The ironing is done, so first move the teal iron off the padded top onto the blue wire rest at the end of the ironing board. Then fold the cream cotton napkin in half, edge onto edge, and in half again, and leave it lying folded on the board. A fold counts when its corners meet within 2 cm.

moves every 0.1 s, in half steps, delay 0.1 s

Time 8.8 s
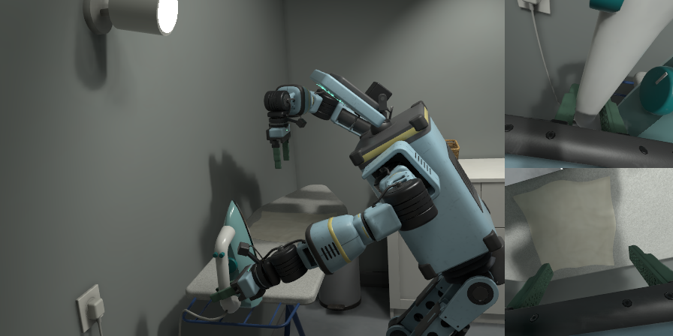C514 R517611709500600500471500404110e563570770 L462657563413542526530503595030e579603543

hold
hold
hold
L506494500
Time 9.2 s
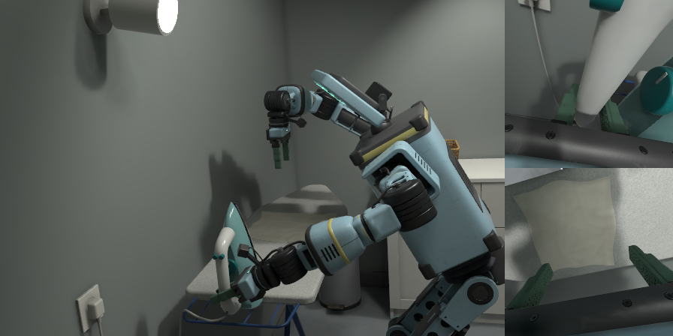C514 R517611709500600500471500404110e563570770 L462658563413543526530502595030e579603543

L508494500
L508494500
hold
hold
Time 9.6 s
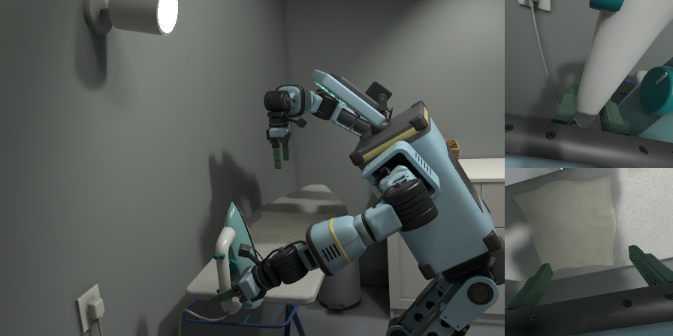C514 R517611709500600500471500404110e563570770 L462658563413543526530502595030e580603543

hold
hold
L504500501
L504506501
L504512501
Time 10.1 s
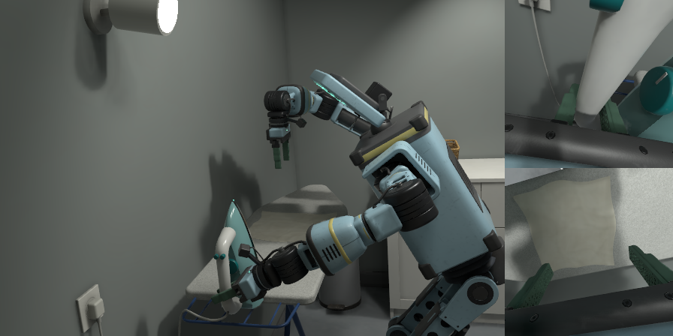C514 R517611709500600500471500404110e563570770 L462658563413543526530502595030e580603543

L504512499
L504510501
L504504501
hold
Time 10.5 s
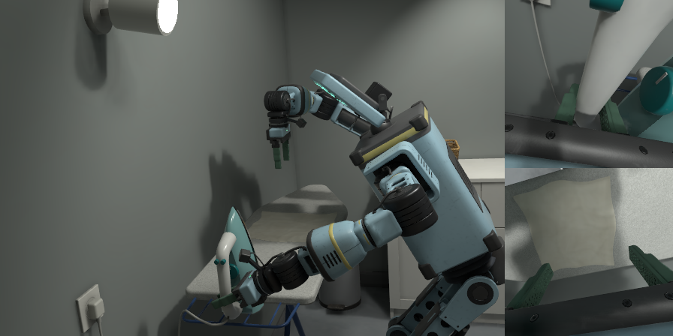C514 R517611709500600500471500404110e563570770 L462662563413543526530502595030e579606543

hold
R502500501500500500460 L505504503504500499527
R502500501500500500460
R500500500500500500460 L504506501
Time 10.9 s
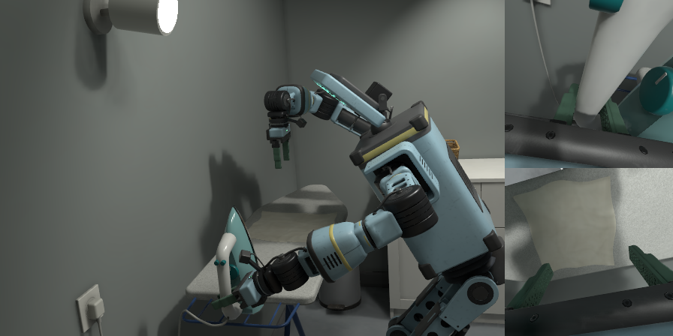C514 R518611709500600500471500404104e563570770 L462662563413542527530501595038e580607542

R498500499500500500460
R500500500500500500460
R500500500500500500469
hold
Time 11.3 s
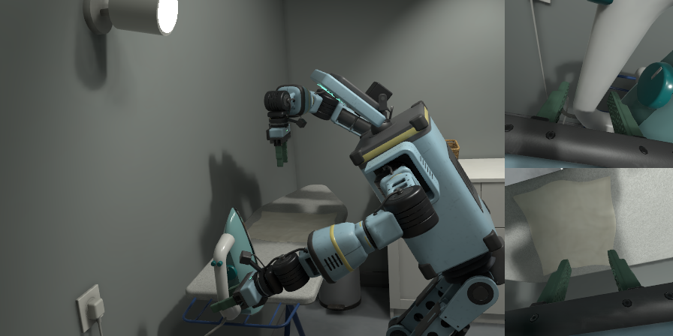C514 R518612710500600500471500404047e563571770 L463662563413542527530500595057e580607543

R500500500
hold
hold
hold
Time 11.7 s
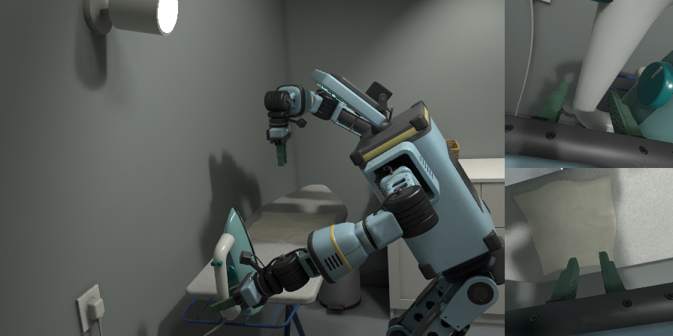C514 R518612710500600500471500404030e563571770 L463662563414542527530500595057e580607543

hold
hold
Le494494502
hold
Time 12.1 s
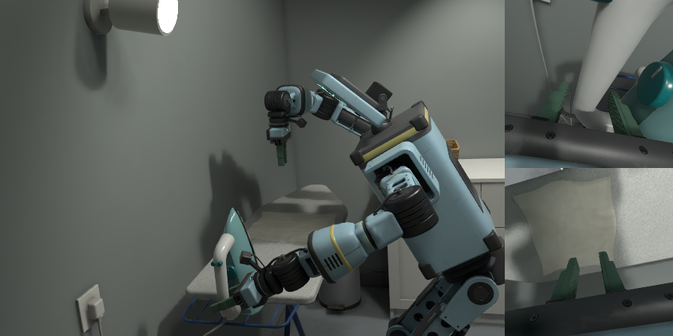C514 R518612710500600500471500404030e563571770 L463662563414542527530500595057e580607543

Le492492502
hold
Le492490502
hold
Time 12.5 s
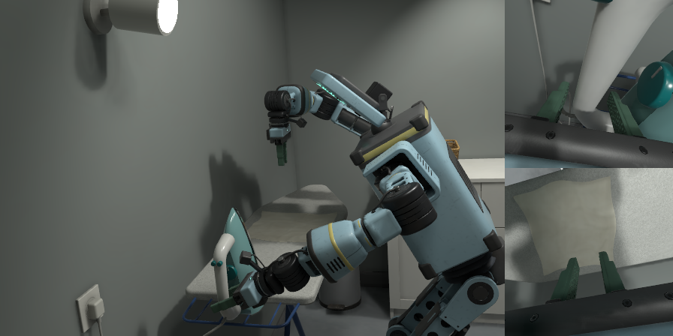C514 R518611710500600500471500404030e563571770 L463662563414542527530500595057e579605543

Le497486503
Le493486504
L500500500e493486504
Le495484503
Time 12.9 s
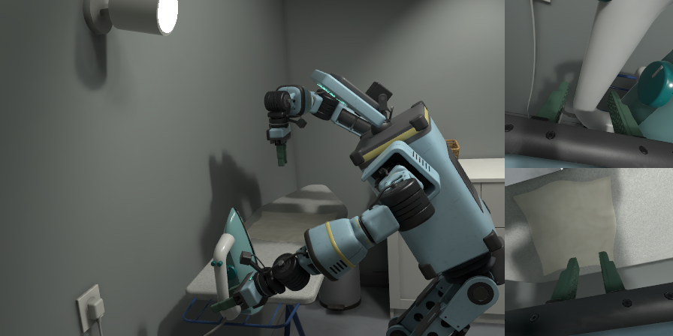C514 R518612710501600500471500404030e563571770 L463662563414543527530500595057e577602543

Le493486504
Le491484504
Le489484505
R502500501500502500500 L503500497500498500500e493480506
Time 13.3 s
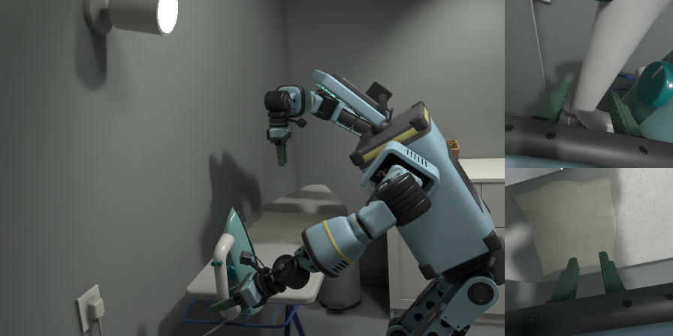C514 R518611710500600500471500404030e563571770 L463662563414542527530500595057e576599544

R505506505500506500500 L513496495
R511512510502512501500 L525488493
R521520517502520501500 L542476487
R529528523502526501500 L558470483
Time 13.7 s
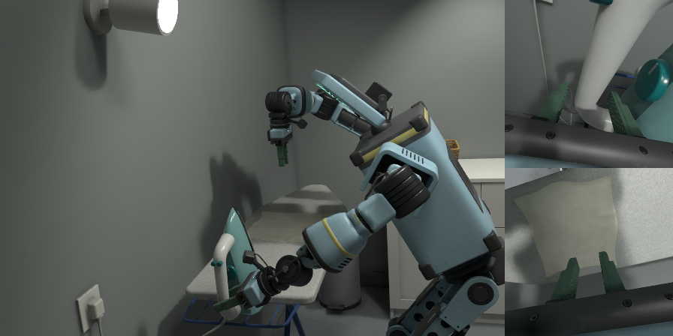C514 R519613711500600501467501406030e564571772 L465661562413542527529500596057e577595545

R532534529504530501500 L565462479
R532536529505534503500 L566460483
R532536529505534503500e523492533 L564464494503498495500
R532534527504532501500 L559472512505496488500
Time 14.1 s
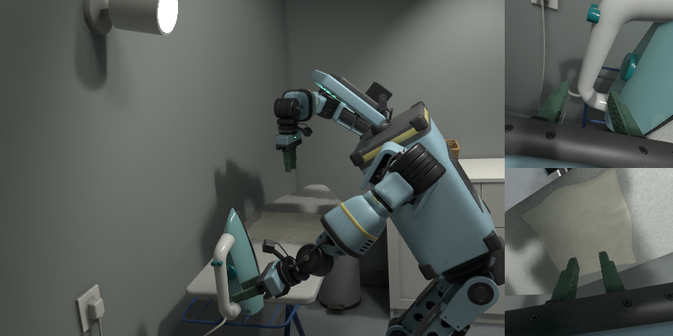C514 R525620716499600504447502415030e567571779 L479654559413542526529500596057e586583548

R529530525502528501500 L548488535507492478500
R524528523502526501500 L539502556509490471500
R524526521502524501500 L536508567510488468500
R523524519502522501500 L535512571510486468500
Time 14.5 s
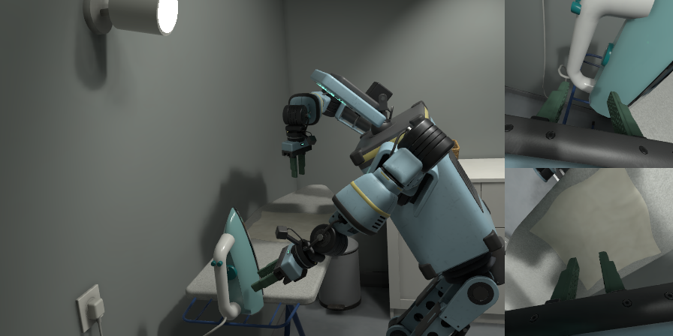C514 R531626722499600507430504429030e571570785 L490650565419553524523492597057e592571553

R523522519504522501500 L536512573510486466500
R524524521504524501500 L538512573510486466500
R522526521502524501500e507510521 L538512573510486466500
R524526521502522501500e504520524 L536510575512486466500e470464528
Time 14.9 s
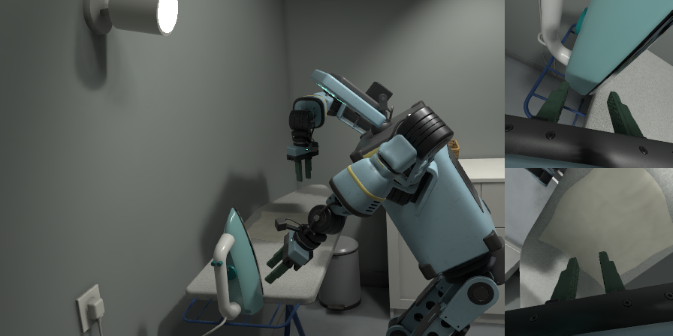C514 R537632726499600510417504444030e574571790 L498653582433571520507479597057e592565557

R523524519502522501500e505516519 L536512575512486466500e469472525
R522524519502522501500 L537514577512486466500e481506497
R523522517502522501500 L538510575512486466500e481524482
R523522517502522501500 L537508571510488466500e468516490
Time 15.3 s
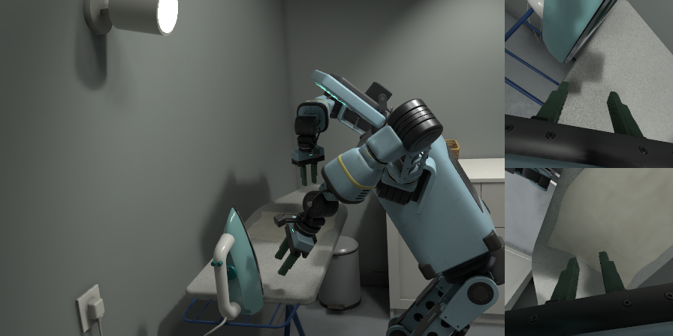C514 R541637730499599511410504457030e575573793 L505655597448583521492471595057e588562559

R521522517502520501500 L536508573510488468500
R520522520502520499500 L533508578512486468500
R519520518502520499500 L532508576512486466500
R521522517504520501500 L534508574512486466500
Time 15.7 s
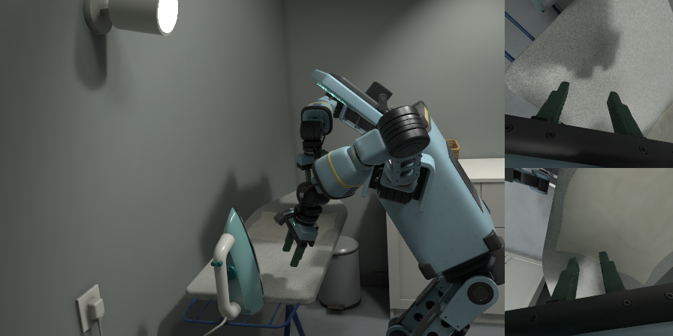C514 R546642734500599513404504472030e578573796 L512657613467591524475467591057e580565558

R521522517504520501500 L534506576512486466500
R521520517502520501500 L535504578512486468500e437508519
R521522517502520501500 L532504576510486468500
R521522517502520501500 L532504576510486468500
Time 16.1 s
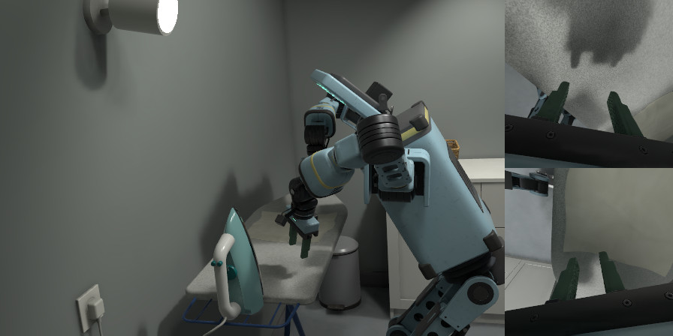C514 R551646738502599516401504487030e580574798 L520658630487595529457468584057e566567561

R521522517502520501500 L532504576512486466500
R521520515502520501500 L532504576512486468500
R521520515502520501500 L532504576512484468500
R521522517502520501500 L533502578512484468500
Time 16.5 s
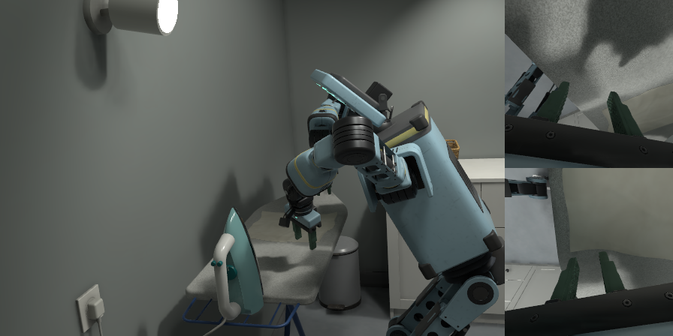C514 R556652742503598517400502504030e582576801 L528659649509592537439475576057e549569570

R521522517502520501500e511502510 L531502579514486467500
R521522517502520499500e509506510 L529502579514486467500
R521520515502520499500e506520517 L530502577512486468500e444536531
R521520517502520501500e504530522 L528500577512486468500e444550525
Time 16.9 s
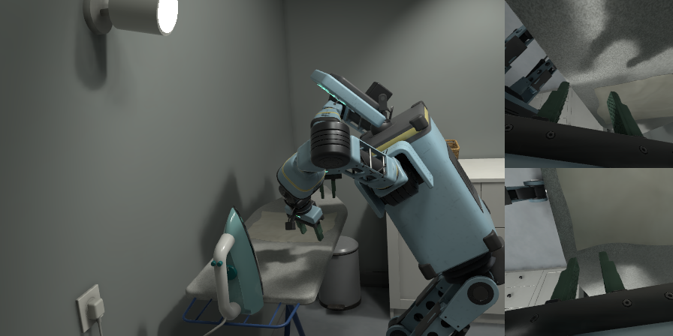C514 R560656745505598518401502517030e583576803 L534660663525585546428484568057e540572576

R519520518502518501500e505526519 L527500573513486470500e449562519
R516518514502516501500 L523500566511486472500e456558520
R513514509502512501500 L517500549507490480500e467546517
R510508506502508499500 L510500530505494488500e480532511
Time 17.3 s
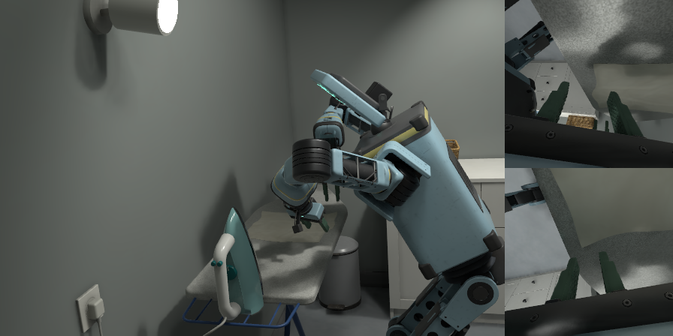C514 R564660749507598519405500530030e585581807 L540660679538574555419497559057e529583582

R505504503500504500500 L504500514
hold
hold
hold
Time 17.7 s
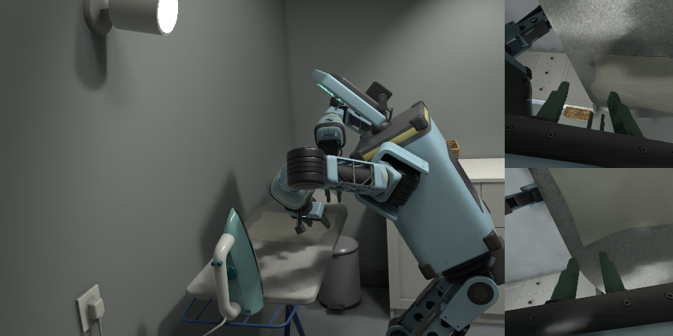C514 R565661749507598519406500534030e585582808 L542660683540571558418500557057e526586583

hold
hold
L498502499
L496502499
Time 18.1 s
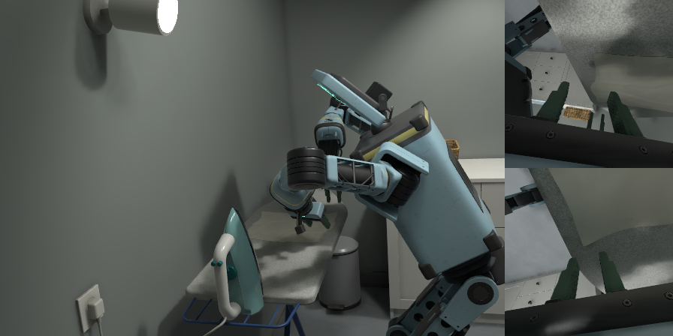C514 R565661749507598519406500534030e585582808 L541660683540571558418500557057e526587583

L498502501
hold
hold
hold
